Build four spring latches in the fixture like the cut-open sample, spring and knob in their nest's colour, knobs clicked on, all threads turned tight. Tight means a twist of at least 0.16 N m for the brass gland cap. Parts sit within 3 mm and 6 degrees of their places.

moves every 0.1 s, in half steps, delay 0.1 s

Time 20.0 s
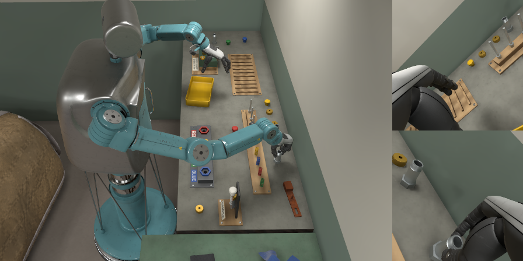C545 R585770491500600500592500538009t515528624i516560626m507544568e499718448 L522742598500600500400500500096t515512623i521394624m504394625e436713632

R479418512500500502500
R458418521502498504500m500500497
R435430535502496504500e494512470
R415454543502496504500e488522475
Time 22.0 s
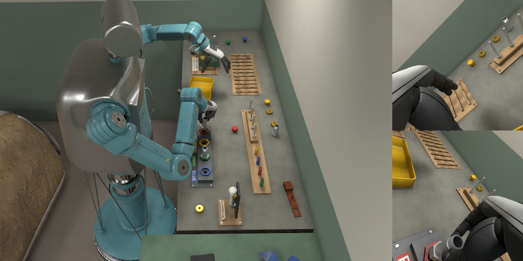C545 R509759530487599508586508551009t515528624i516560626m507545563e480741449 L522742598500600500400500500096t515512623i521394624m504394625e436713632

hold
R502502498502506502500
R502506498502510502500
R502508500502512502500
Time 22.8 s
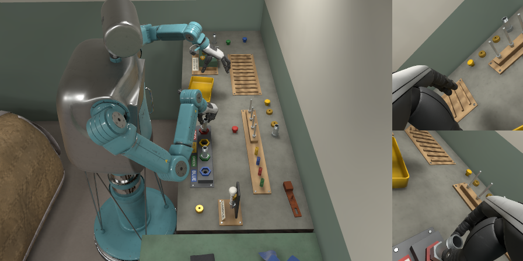C545 R509761530486598511590508543009t515528624i516560626m507545563e478743450 L522742598500600500400500500096t515512623i521394624m504394625e436713632

R504506498
R498508500496500494500
R494508504493500489500
R491506507491500485500
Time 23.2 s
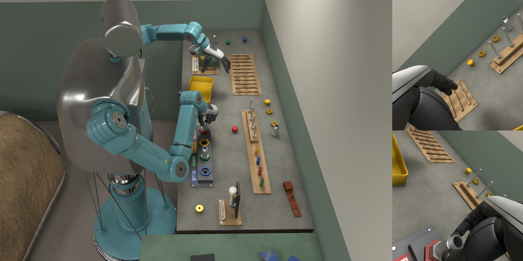C545 R510763530488599510590507543009t515528624i516560626m507545563e477743449 L522742598500600500400500500096t515512623i521394624m504394625e436713632

R491506507491500483500
R490506505493500487500
R494504502495500492500
R496502502498500496500
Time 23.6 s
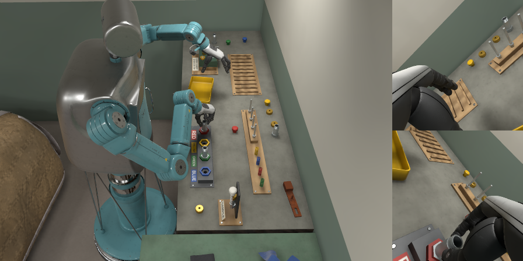C545 R508764531498600504591500542009t515528624i516560626m507545563e477743451 L522742598500600500400500500096t515512623i521394624m504394625e436713632

hold
hold
R500500500500498500500t502513497i502487496
Rt501504499i501496499
R500500500500498500500t500499500i500501500
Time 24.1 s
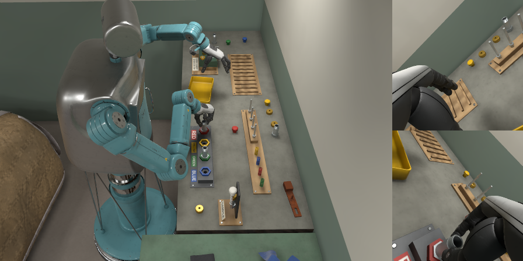C545 R508765531499600503590499543009t515528624i515560626m507545563e477743451 L522742598500600500400500500096t515512623i521394624m504394625e436713632

R500498500t500499500i500501500
R500482500t500498500i499502500
R502460500t500498500e526478502
R510438499500498500500t500496500i499503500e552456502
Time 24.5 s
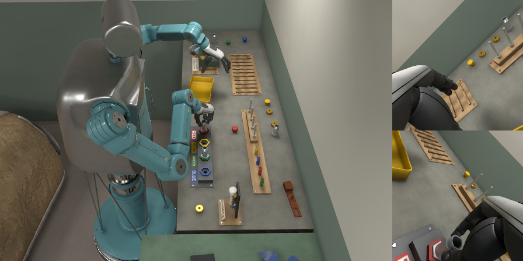C545 R508763531499600503590499544012t515526625i515563626m507545563e477743451 L522742598500600500400500500096t515512623i521394624m504394625e436713632

R522426500t500498500i500505500m500499504e564440501
R546428502502494498500t500501500i500504499e566430497
R571440504502492496500m500499508e560430491 L500500500
R591458505502490496500e543442491
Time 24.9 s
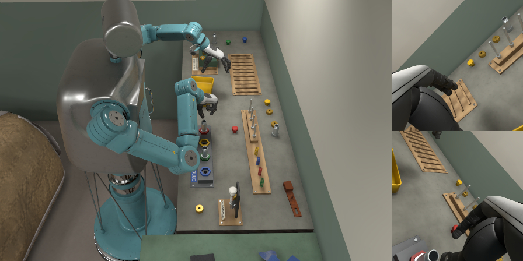C545 R513749531500600504589498546016t515524624i515567626m507544565e489732451 L522742598500600500400500500096t515512623i521394624m504394625e436713632

R601472504502490496500e530456496
R603482506502490496500t500501500m499501503
R603490506502490494500m499500502
R603498506502488494500m500500502e522458504
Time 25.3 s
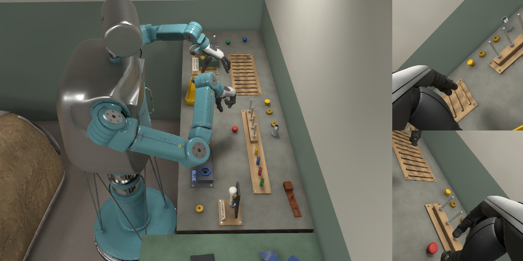C545 R533743532502600504586496552015t515526624i515568625m507543571e496722450 L522742598500600500400500500096t515512623i521394624m504394625e436713632

R603506506502488494500m500500502e526448502
R599516504502490494500e525444506
R587526505502492494500e519448511
R558532503502494496500e513462509
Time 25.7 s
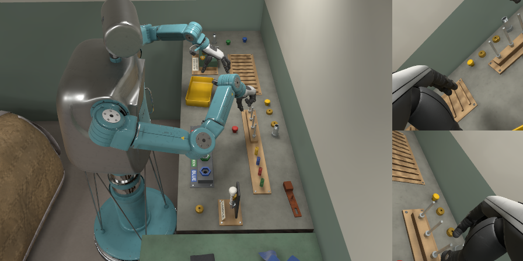C545 R556744533506600505581492559014t515526624i515568625m506543574e502709452 L522742598500600500400500500096t515512623i521394624m504394625e436713632

R532534501e506480506
R512524499500498498500e502494502
hold
R500502500
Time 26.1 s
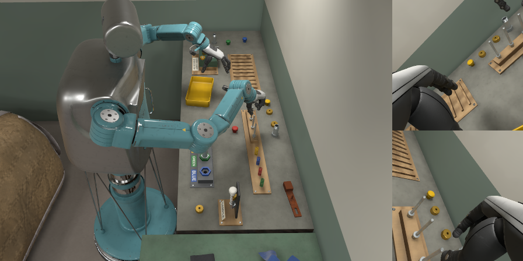C545 R563749534507600506579491560014t515526624i515568625m506543574e503706453 L522742598500600500400500500096t515512623i521394624m504394625e436713632

hold
hold
hold
R498518500t500503500i500498500e500500498
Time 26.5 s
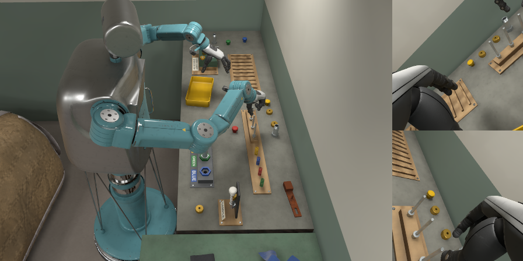C545 R563749534507600506579491561014t515526624i515568625m506543574e503706453 L522742598500600500400500500096t515512623i521394624m504394625e436713632

R500534500t500505500i500496500e500498498
R502542500t500505500i500496500e500498500
R502536500t500505500i500496500e500498502
R498524500t500505500i500496500e500498500
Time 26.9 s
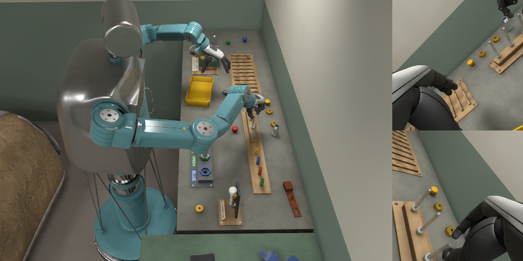C545 R563756534508600506579491561008t515531624i515565625m506543574e503706453 L522742598500600500400500500096t515512623i521394624m504394625e436713632

Rt500504500i500496500
Rt500505500i501495500
Rt500505500i501495500
Rt500505500i501495500
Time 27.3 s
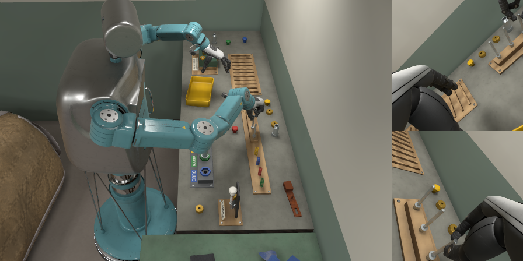C545 R562758534508600506579491561000t515537625i516559625m506543574e503705453 L522742598500600500400500500096t515512623i521394624m504394625e436713632

Rt500505500i500495500
Rt500502499i500498499
Rt500506498i500495498m500500498
Rt500507497i501493497m500500497
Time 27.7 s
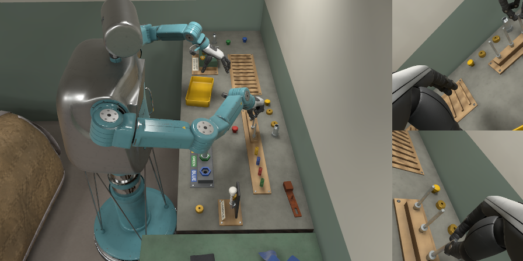C545 R562758534508600506579491561000t515538625i516557626m506543574e503705453 L522742598500600500400500500096t515512623i521394624m504394625e436713632

Rt500508497
Ri501492498m500500497
Rt501507498i501493498m500500497
Rm500500497
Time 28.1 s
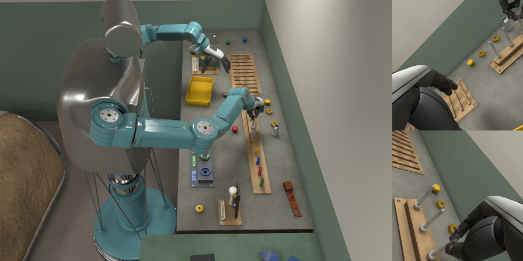C545 R563758534508600506579491561000t515539624i516557625m506544570e503705453 L522742598500600500400500500096t515512623i521394624m504394625e436713632

R500494500
R500484500m500500497
R500466500
R496444500
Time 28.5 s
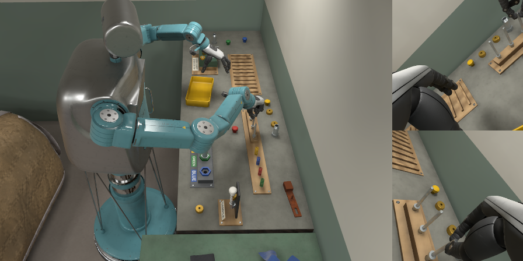C545 R562756534507600506579491561000t515539624i516556625m506544567e503705453 L522742598500600500400500500096t515512623i521394624m504394625e436713632

R486426499500498500500m500500497
R472416498500496500500
R454418496500494500500
R433430495500490500500e509466461
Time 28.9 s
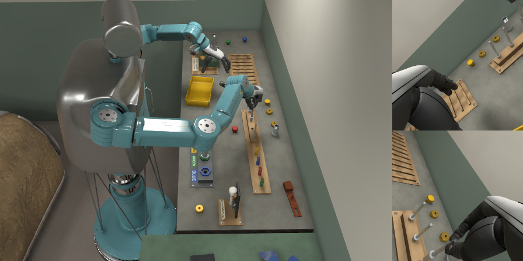C545 R559741533508600506578490562000t515539624i516556625m506544564e505699450 L522742598500600500400500500096t515512623i521394624m504394625e436713632

R415450495500488500500
R401468494500486502500
R395482492498486502500
R393494492498486502500
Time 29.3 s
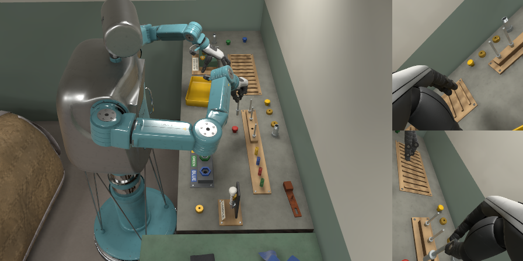C545 R540731532508599507572490569000t515539624i516556625m506544564e506695441 L522742598500600500400500500096t515512623i521394624m504394625e436713632

R393502494500486500500e498504478
R395508494500486500500
R403512496500486502500
R419516494498488502500
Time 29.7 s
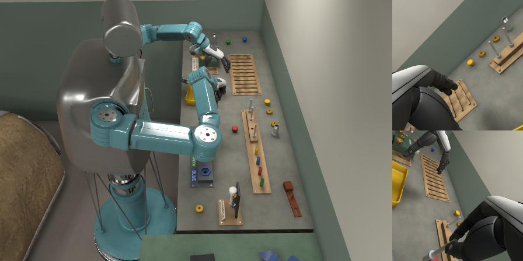C545 R519731531508599507565489575000t515539624i516556625m506544564e506696436 L522742598500600500400500500096t515512623i521394624m504394625e436713632

R442516497498492502500
R464512499500494502500
R482510499
R494506498
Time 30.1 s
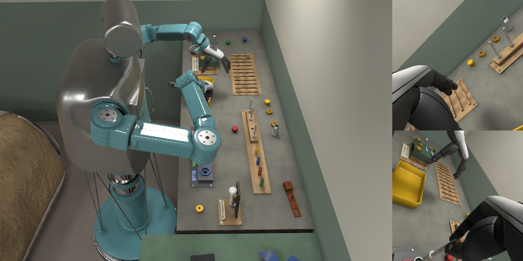C545 R508734530506600508561490579000t515539624i516556625m506544564e505699436 L522742598500600500400500500096t515512623i521394624m504394625e436713632

hold
hold
R500504502
R500510502
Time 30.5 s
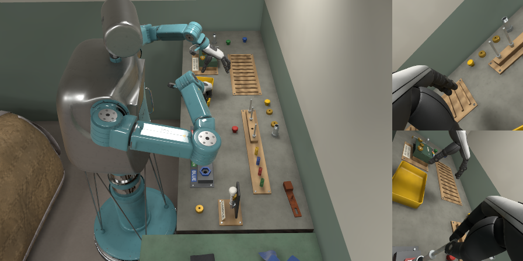C545 R507735530506600508561490579000t515539624i516556625m506544564e505699436 L522742598500600500400500500096t515512623i521394624m504394625e436713632

R500520502
R500526500500500502500
R500530500
R500530500
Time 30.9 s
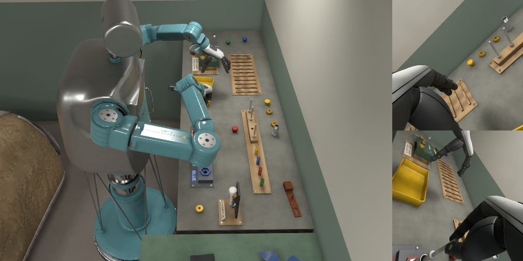C545 R507739530505600508561491579000t515539624i516556625m506544564e505702436 L522742598500600500400500500096t515512623i521394624m504394625e436713632

R500524500e498508498
R500516500
R500508500
hold
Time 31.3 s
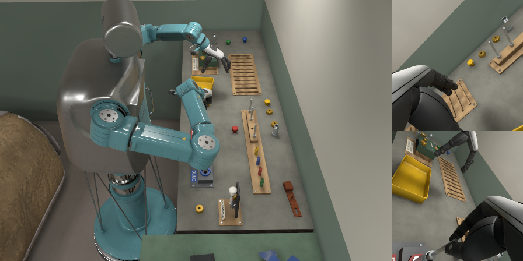C545 R507744530505600507561491579000t515539624i516556625m506544564e504704435 L522742598500600500400500500096t515512623i521394624m504394625e436713632

hold
hold
R500500500
R500502500
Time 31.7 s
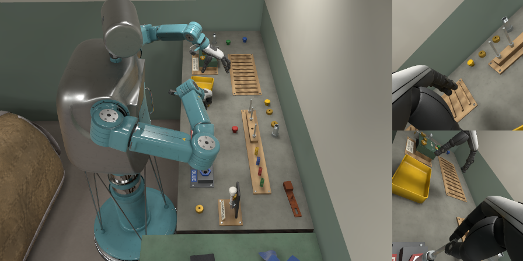C545 R507744530505600508561491579000t515539624i516556625m506544564e504704435 L522742598500600500400500500096t515512623i521394624m504394625e436713632

R500506500
R500508500
hold
hold
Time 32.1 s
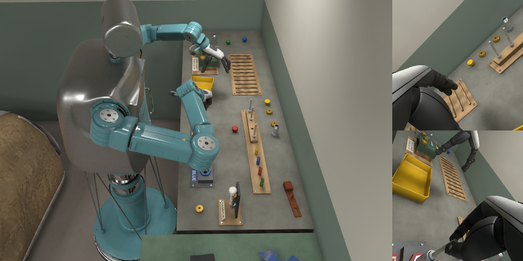C545 R507745530505600507561491579000t515539624i516556625m506544564e504705435 L522742598500600500400500500096t515512623i521394624m504394625e436713632

hold
R500514498
R500528498
R500540500
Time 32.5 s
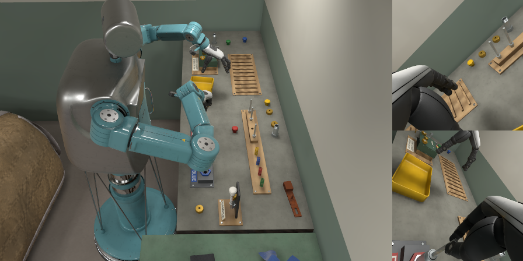C545 R507747530505600507561491579000t515539624i516556625m506544564e503706435 L522742598500600500400500500096t515512623i521394624m504394625e436713632

R500544500
R500544500
R500538500
R500522500
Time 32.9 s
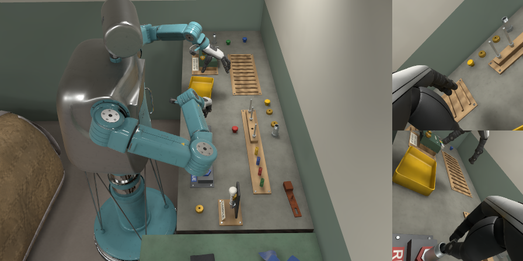C545 R507756530505600507561491579000t515539624i516556625m506544564e502711434 L522742598500600500400500500096t515512623i521394624m504394625e436713632

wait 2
R500500500
hold
Rt501504499i501496499
R500500500500502500500t500499500i500499500
R500500500500504500500i500501500
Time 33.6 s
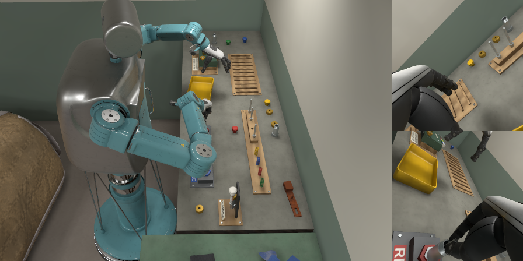C545 R507758530505600508561491579000t515539625i516557626m506544564e501713434 L522742598500600500400500500096t515512623i521394624m504394625e436713632

Rt500498500i500502500
R500490500t500498500i500503500
R500468500t500497500i499503500e508478499
R514452497500502500500t500491500i499508500m500499503e512466497
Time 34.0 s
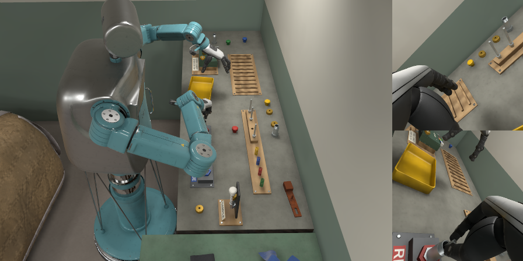C545 R507756530505600507562491578000t515536625i516559626m506544564e501713435 L522742598500600500400500500096t515512623i521394624m504394625e436713632

R540448493500508500500t500491500i499508500m500497504e514462495
R569458487500514500500m500500507e511466491
R593470483500518500500
R605484482500520500500m500501503
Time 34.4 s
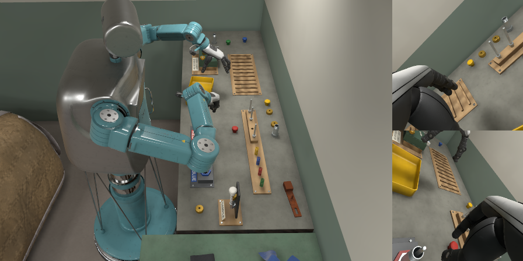C545 R517747528506600507567491573012t515527625i515567626m507542569e503706434 L522742598500600500400500500096t515512623i521394624m504394625e436713632

R609494481500522498500m500500502
R611500481500522498500m500500502
R609502481500520498500m500500502e505488512
R607506482500520498500m500500502e505488518
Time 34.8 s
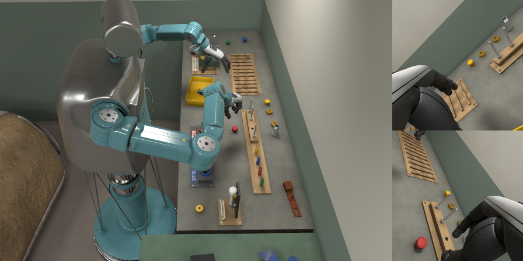C545 R540746524507600506578491562013t515527625i515568626m507543572e504703433 L522742598500600500400500500096t515512623i521394624m504394625e436713632

R603510480500520498500m500501502e504492524
R585514483500518498500
R561518489502512498500
R534518495502508498500
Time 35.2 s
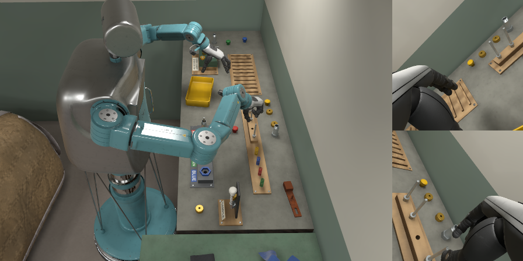C545 R560748520508600505585491552014t515527625i515568626m507544574e505701438 L522742598500600500400500500096t515512623i521394624m504394625e436712632

R514510497
hold
hold
hold
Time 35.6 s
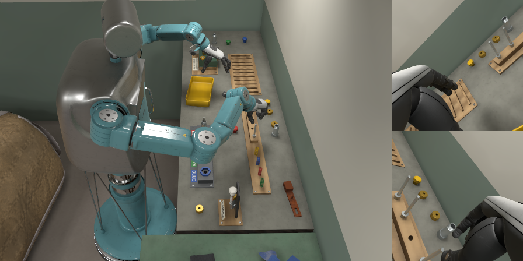C545 R563749520509599505586490550014t515527625i515568626m507544574e505702440 L522742598500600500400500500096t515512623i521394624m504394625e436713632

hold
R500518500t500506500i500494500
R502534500
R500542500t500506500i500493500
R500538500t500505500i501493500
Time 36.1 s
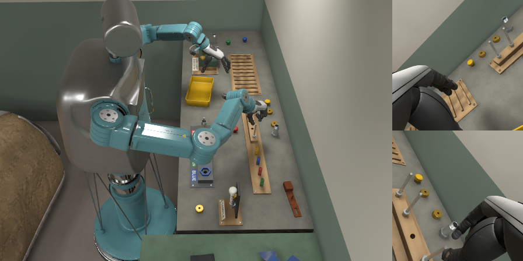C545 R563753520509599505586490550008t515531625i515564626m507544574e504704440 L522742598500600500400500500096t515512623i521394624m504394625e436713632

R500524500t500505500i501493500
R500510500t500505500i501493500
Rt500505500i501493500
R500500500498500502500t500501499i500496499
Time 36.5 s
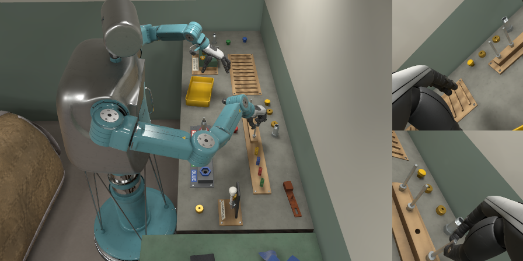C545 R563758520509599505586490550000t515536625i516556626m507544574e503707441 L522742598500600500400500500096t515512623i521394624m504394625e436713632

R500500500t500505498i501493497m500500499
R500500500500500500500t501509497i501492497m500500497
Rt501511497i501496498
Rt502510497i501497498m500500497
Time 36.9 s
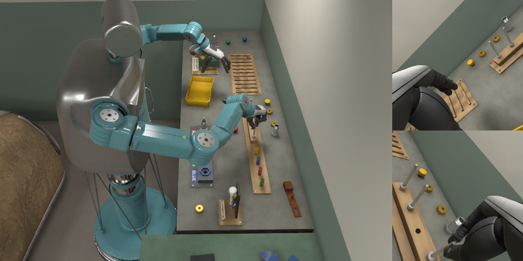C545 R563758520508600505586491550000t515534625i517551625m507544573e503707441 L522742598500600500400500500096t515512623i521394624m504394625e436713632

Ri501497498m500500497
hold
Rt501510497i500497498m500500497
hold
Ri500497498m500500497
R500494500
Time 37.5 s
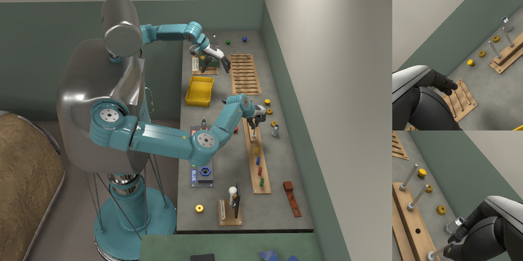C545 R563758520508600505586490550000t515534625i517551625m507544567e503707441 L522742598500600500400500500096t515512623i521394624m504394625e436713632

R500484500m500500497
R498466498
R492448497500498500500e509468485
R479434490500496500500
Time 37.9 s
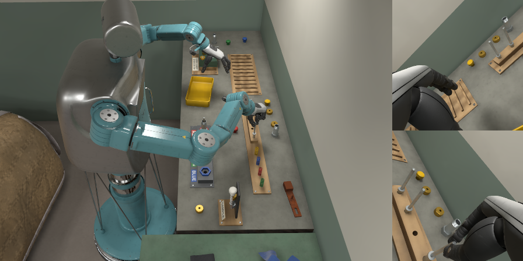C545 R562753520508600505586490550000t515534625i517551625m507544565e504705440 L522742598500600500400500500096t515512623i521394624m504394625e436713632

R462428479498494502500m500501499
R442434470498492502500
R425446462498490502500
R414460455500488504500
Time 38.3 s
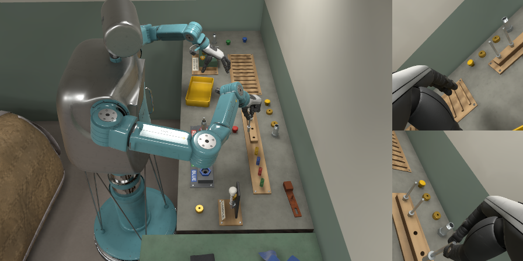C545 R553740515508600505584491554000t515534625i517551625m507545564e505698432 L522742598500600500400500500096t515512623i521394624m504394625e436713632

R408472449500486504500e482490425
R404482449498486504500e480488427
R402486450498486504500
R404490449498486504500
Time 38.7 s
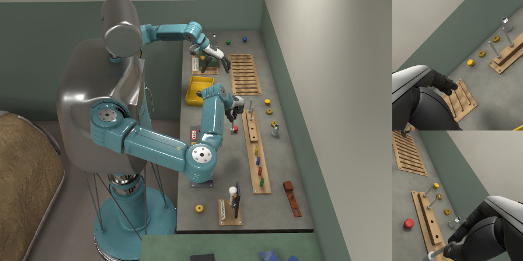C545 R534734505506600505578492561000t515534625i517551625m507545564e501696417 L522742598500600500400500500096t515512623i521394624m504394625e436713632

R406494451498486504500
R414498455498488504500
R425504462498490504500
R444510472498492502500
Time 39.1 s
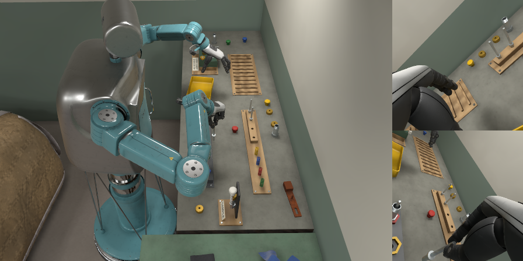C545 R515733495504600505573494568000t515534625i517551625m507545564e496696404 L522742598500600500400500500096t515512623i521394624m504394625e436713632

R465510483500494502500
R483508491t502511497i500498499
R494504496
hold
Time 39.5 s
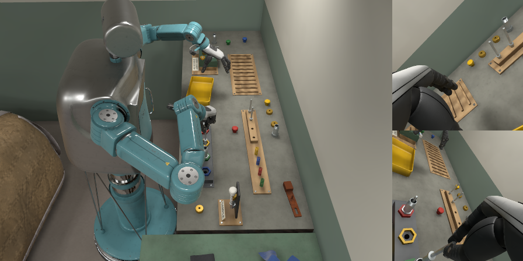C545 R509734492503600505570494571000t515535625i517551625m507545564e492697399 L522742598500600500400500500096t515512623i521394624m504394625e436713632

hold
R500504500498500500500e502494500
R500512500
R500520500498500500500
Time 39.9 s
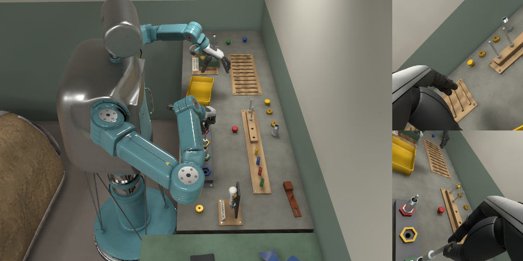C545 R509735492503600504570495571000t516535625i517552626m507545564e492697399 L522742598500600500400500500096t515512623i521394624m504394625e436713632

R500528498
R500530498498500500500
R500530500
R500524502
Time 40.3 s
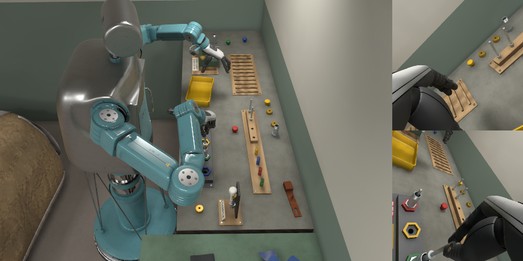C545 R509741492503600503571496571000t516535625i517552626m507545564e491699399 L522742598500600500400500500096t515512623i521394624m504394625e436713632

R500516500
hold
R500502500
hold
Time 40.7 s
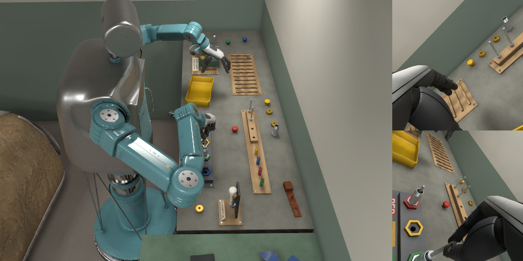C545 R509744492503600503570496571000t516535625i517552626m507545564e491702399 L522742598500600500400500500096t515512623i521394624m504394625e436713632

hold
hold
hold
R498502500
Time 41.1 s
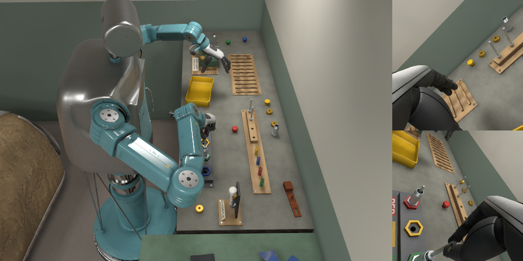C545 R509744492503600503571496571000t516535625i517552626m507545564e491702399 L522742598500600500400500500096t515512623i521394624m504394625e436713632

R498506500
R500508498
R500506498
hold
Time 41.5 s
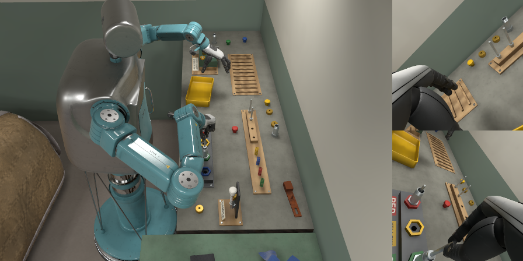C545 R508745492503600503570496571000t516535625i517552626m507545564e491702399 L522742598500600500400500500096t515512623i521394624m504394625e436713632

hold
R500496500
R500492500
hold
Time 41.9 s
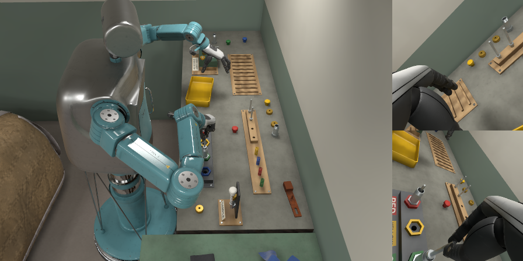C545 R508744492503600503571496571000t516535625i517552626m507545564e491702399 L522742598500600500400500500096t515512623i521394624m504394625e436713632

hold
hold
hold
hold
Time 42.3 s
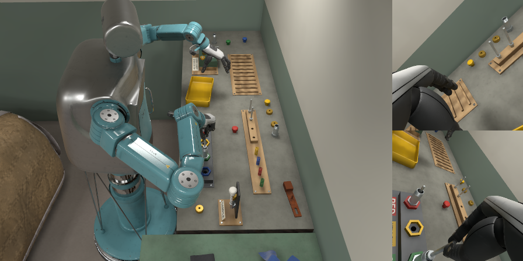C545 R508744492503600503570496571000t516535625i517552626m507545564e491702399 L522742598500600500400500500096t515512623i521394624m504394625e436713632

hold
hold
hold
R502502500
R502504500
